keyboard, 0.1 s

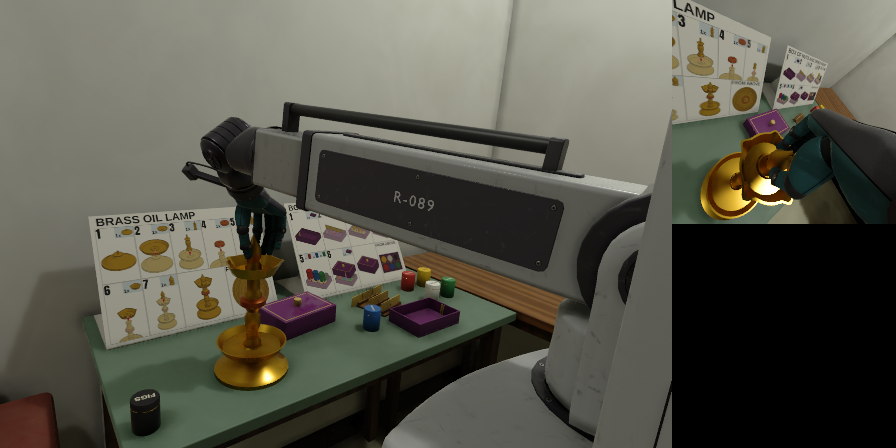R -145 235 764, -2 100 0, 34 1 94, 22, tips 15 28 122, 21 66 123, 4 65 123, -12 59 120, -28 62 108. Base. Camera 493, 1 22 97, 100 -6 0

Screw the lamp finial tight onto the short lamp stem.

> r1 w1 i1 e10 j1 x15
